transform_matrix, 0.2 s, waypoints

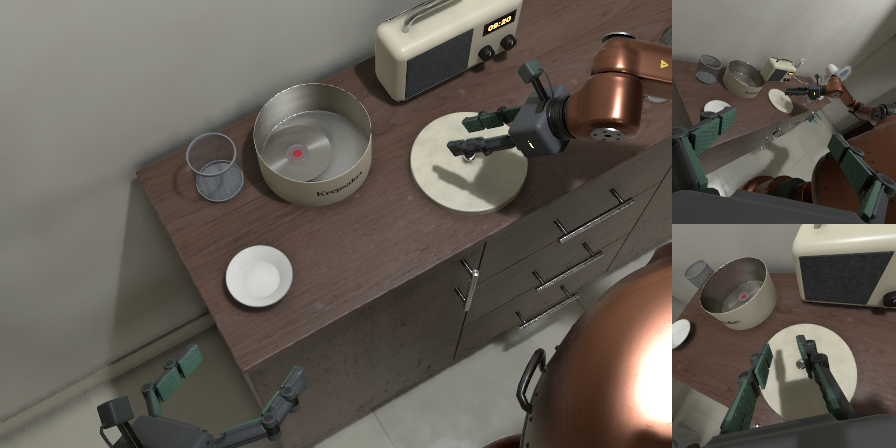R 357 -487 108, 70 -14 -71, -26 -96 -8, 42. L 532 24 338, -23 -89 -39, -92 7 38, 138. Camera 322 265 1255, 16 -42 -89, -96 -27 -4
right matrix: 0.668 -0.265 0.695 0.357 -0.240 -0.961 -0.135 -0.487 0.704 -0.076 -0.706 0.108; gripper: 0.042
left matrix: 0.318 -0.920 -0.228 0.532 -0.443 0.068 -0.894 0.024 0.838 0.385 -0.386 0.338; gripper: 0.138

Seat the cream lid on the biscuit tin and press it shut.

right matrix: 0.661 -0.176 0.729 0.336 -0.123 -0.984 -0.126 -0.495 0.740 -0.006 -0.673 0.073
left matrix: 0.317 -0.921 -0.227 0.532 -0.444 0.067 -0.893 0.024 0.838 0.384 -0.388 0.338
